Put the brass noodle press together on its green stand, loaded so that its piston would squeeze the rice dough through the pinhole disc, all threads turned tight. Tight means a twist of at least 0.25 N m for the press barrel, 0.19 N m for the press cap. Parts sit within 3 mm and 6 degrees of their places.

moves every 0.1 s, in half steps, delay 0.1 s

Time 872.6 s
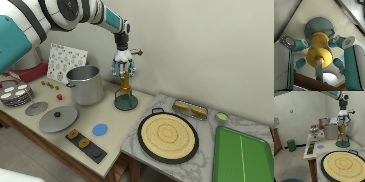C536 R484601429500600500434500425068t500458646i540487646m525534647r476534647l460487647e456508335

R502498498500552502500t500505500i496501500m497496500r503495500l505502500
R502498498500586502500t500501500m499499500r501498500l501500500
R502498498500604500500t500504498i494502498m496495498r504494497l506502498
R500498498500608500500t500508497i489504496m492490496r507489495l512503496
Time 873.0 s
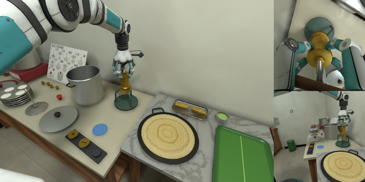C536 R484601429500600500408500462057t500464647i535489647m522530647r479530648l465489647e457508335

R500498498500610500500t500511496i486505495m490487494r509486494l515504494
R502498498500610500500m491488494
R502498498500608500500i487505495
R501496496500608500500
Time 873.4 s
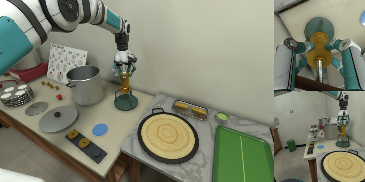C536 R484601429500600500408500540054t500465646i534489646m521528647r480529647l466489647e457508335

R501496496500608500500m491489495
R502496498500608500500
R500496498500610500500
R499496496502610500500
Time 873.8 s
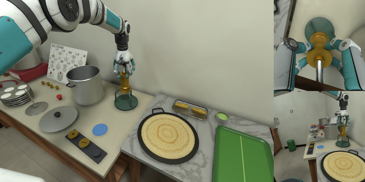C536 R484601429500600500455500589054t500465646i534489646m521528647r480529647l466489647e457508335

R501496496502608500500
R502496498500608502500
R502496498500608502500
R500496498500608500500
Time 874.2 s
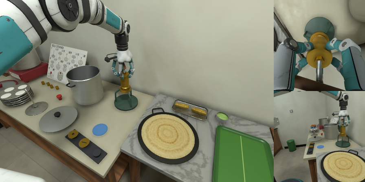C536 R484601429500600500542500591054t500465646i533489646m521528647r480528647l466489647e457508335

R500496498502608500500
R499496496502610500500
R501496496500610500500
R502496498500608500500
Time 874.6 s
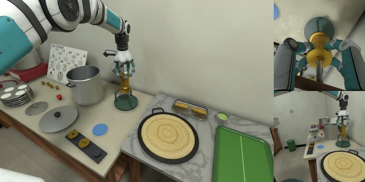C536 R484601429500600500595500532054t500465646i533489646m521528647r480529647l466489647e457508335

R500496498502608500500
R500496498502608500500
R500496498500608500500
R500494498500608500500
